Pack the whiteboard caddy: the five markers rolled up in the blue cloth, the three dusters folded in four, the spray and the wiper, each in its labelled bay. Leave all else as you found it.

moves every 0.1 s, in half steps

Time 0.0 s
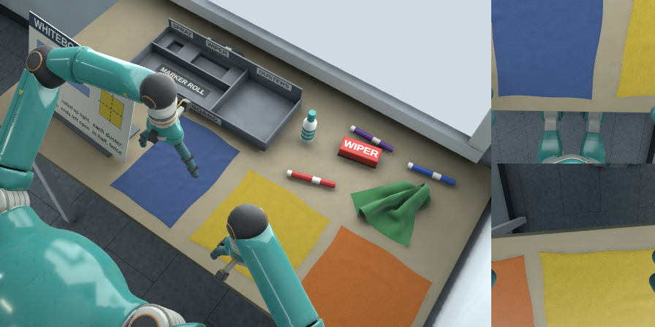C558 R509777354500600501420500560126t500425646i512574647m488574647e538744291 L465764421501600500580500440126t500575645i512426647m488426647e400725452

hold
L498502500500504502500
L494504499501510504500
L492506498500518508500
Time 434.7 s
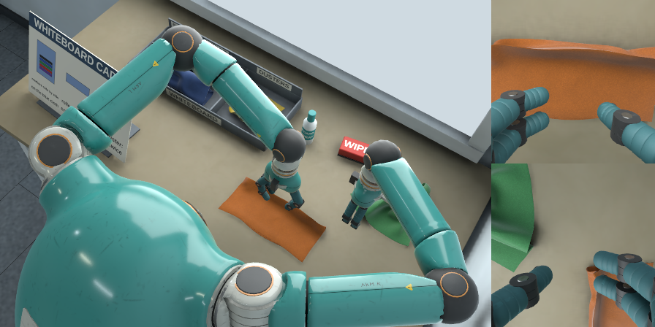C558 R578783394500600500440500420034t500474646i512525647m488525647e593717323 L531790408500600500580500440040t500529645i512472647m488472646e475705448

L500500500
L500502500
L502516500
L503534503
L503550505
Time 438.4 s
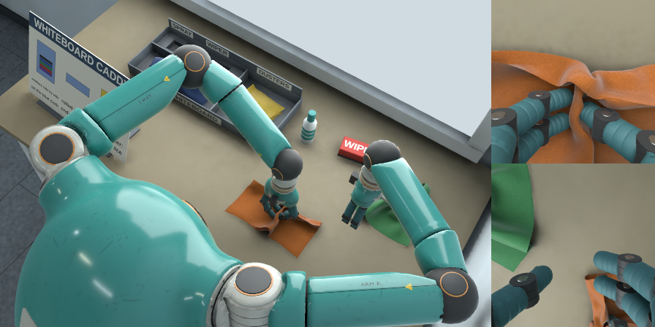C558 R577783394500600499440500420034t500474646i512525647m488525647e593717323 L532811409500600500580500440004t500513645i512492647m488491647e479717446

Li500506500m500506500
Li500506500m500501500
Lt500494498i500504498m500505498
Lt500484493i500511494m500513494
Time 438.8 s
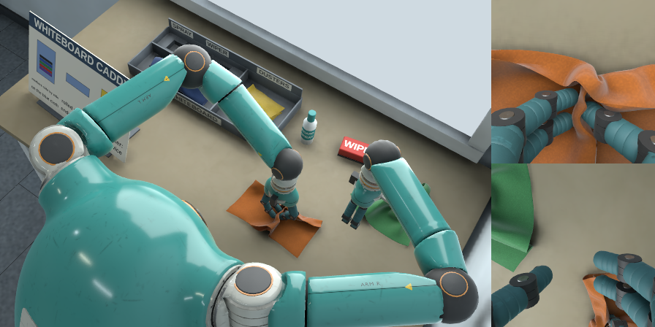C558 R577783394500600499440500420034t500474646i512525647m488525647e593717323 L532811409500600501580500440002t500514646i512496647m488494647e479717446

Lt500475487i500518490m500520490
Lt500474486i500519489m500521489
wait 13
L498502501
L498498501
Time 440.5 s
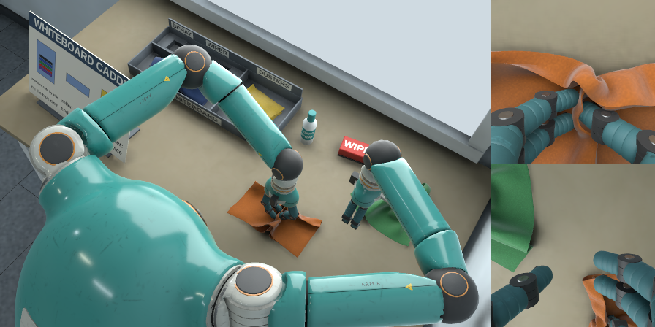C558 R577783394500600499440500420034t500474646i512525647m488525647e593717323 L532811409500600500580500440000t500512645i512497646m488495647e479717446

L498488500m500520489
L500478500
L500472500
L501470502
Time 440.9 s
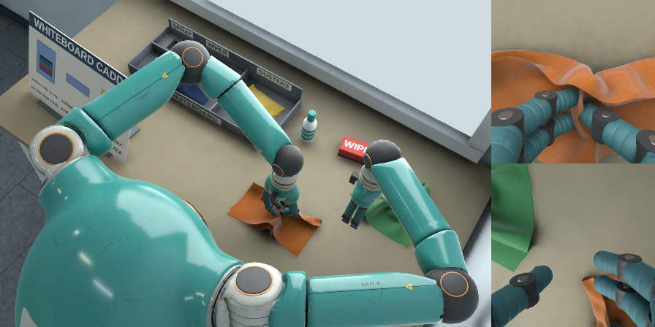C558 R577782394500600500440500420034t500474646i512525647m488525647e593717323 L532806409500600500580500440000t500512645i512497646m488495647e478714447

L501468502
L500464502
L499458504
L499454506
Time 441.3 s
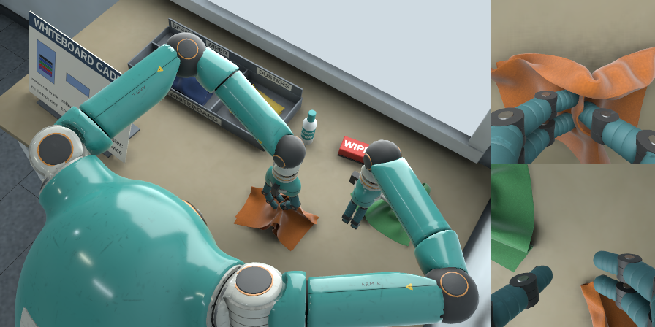C558 R578783394500600500440500420034t500474646i512525647m488525647e593717323 L532797409500600500580500440000t500512645i512497646m488495647e476710448

L500450510
L499446512
L497442512
L497440512
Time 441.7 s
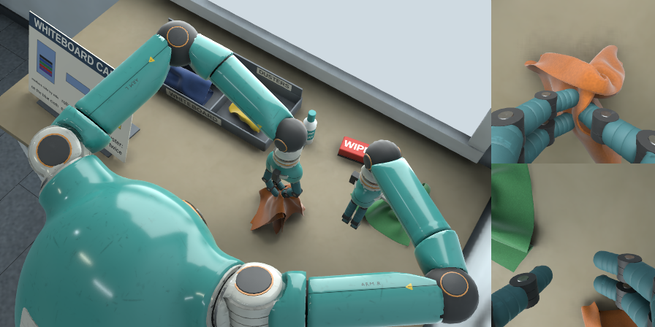C558 R578783394500600500440500420034t500474646i512525647m488525647e593717323 L532785412500600500580500440000t500512645i512497646m488495647e473703449

L497450512e483468504
L498462510e487474501
L499480506
hold
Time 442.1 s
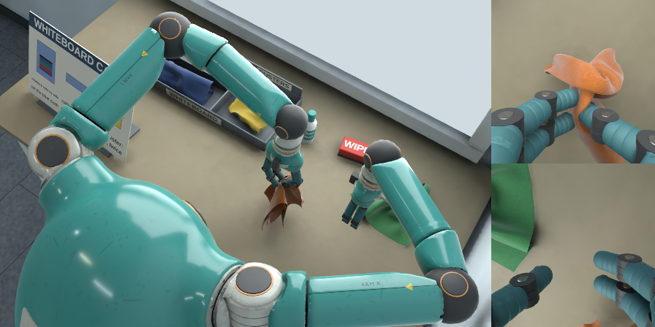C558 R578782394500600500440500420034t500474646i512525647m488525647e593717323 L531778414500600500580500440000t500512645i512497646m488495647e470698450

hold
hold
hold
hold
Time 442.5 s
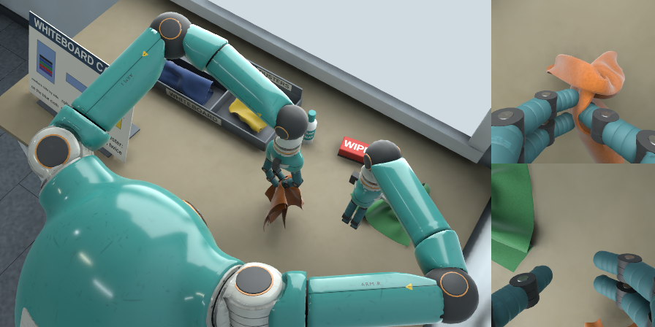C558 R578783394500600499440500420034t500474646i512525647m488525647e593717323 L531778414500600500580500440000t500512645i512497646m488495647e470698450

hold
hold
hold
hold
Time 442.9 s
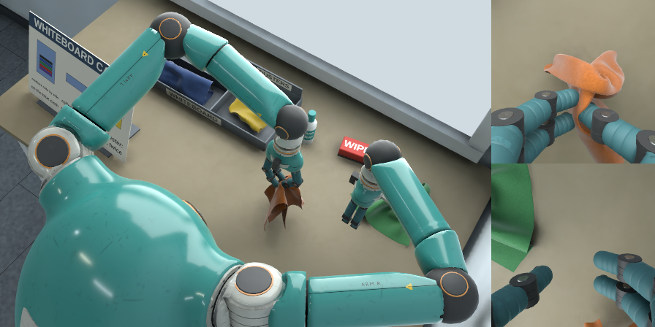C558 R578783394500600499440500420034t500474646i512525647m488525647e593717323 L531778414500600500580500440000t500512645i512497646m488495647e470698450

hold
hold
hold
hold
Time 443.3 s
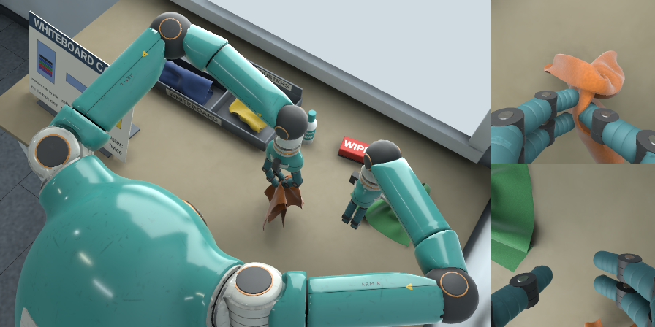C558 R578783394500600499440500420034t500474646i512525647m488525647e593717323 L531778413500600500580500440000t500512645i512497646m488495647e470698450

hold
hold
hold
hold
hold
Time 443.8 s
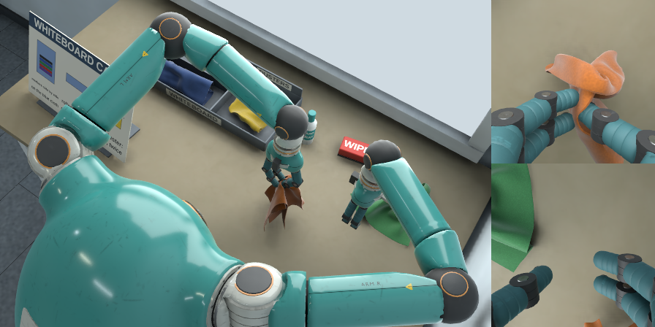C558 R578783394500600499440500420034t500474646i512525647m488525647e593717323 L531778413500600500580500440000t500512645i512497646m488495647e470698450

hold
hold
L494500507498508501500
L490498514498516501500
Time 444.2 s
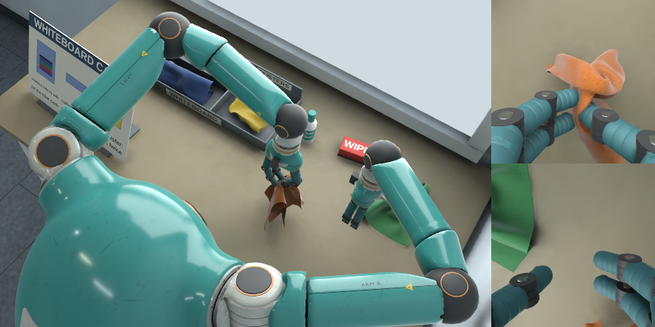C558 R578783394500600500440500420034t500474646i512525647m488525647e593717323 L530778414499600499578500437000t500512645i512497646m488495647e469698450

L485498521496522501500
L481496526494528501500
L480496530494532501500
L480498530496532501500
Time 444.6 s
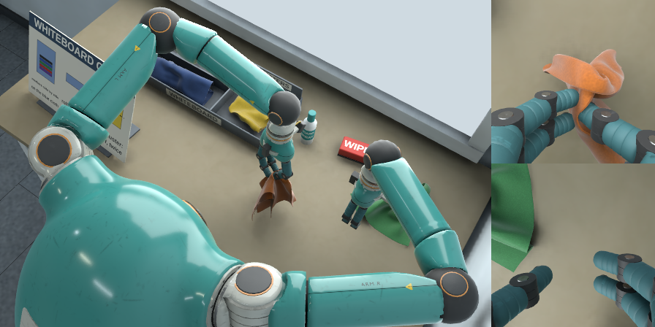C558 R577783394500600500440500420034t500474646i512525647m488525647e593717323 L526777420498600496562498422000t500512645i512497646m488495647e464700456

L480498530495532503500
L480498532493532502500
L480498532493532502500
L478500532493532502500
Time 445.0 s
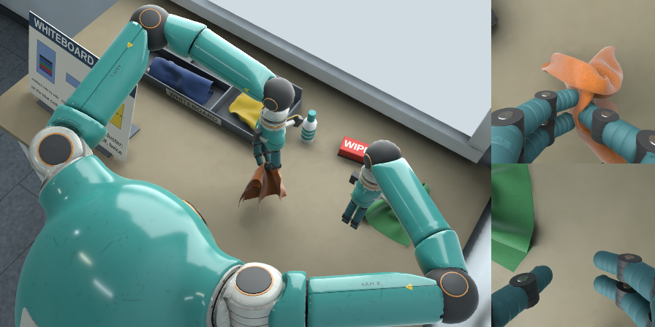C558 R577783394500600500440500420034t500474646i512525647m488525647e593717323 L522777427495600492541495409000t500512645i512497646m488495647e458703460

L480500532494532501500
L480498532494532501500
L478498532494532501500
L477500534494532501500e476504513
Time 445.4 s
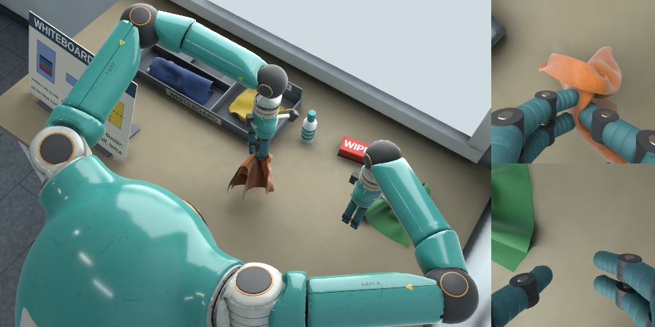C558 R578783394500600500440500420034t500474646i512525647m488525647e593717323 L517777434492599489518490402000t500512645i512497646m488495647e452706464

L477502535491532502500
L474500537489530501500
L472502538488530499500
L469502542486530499500
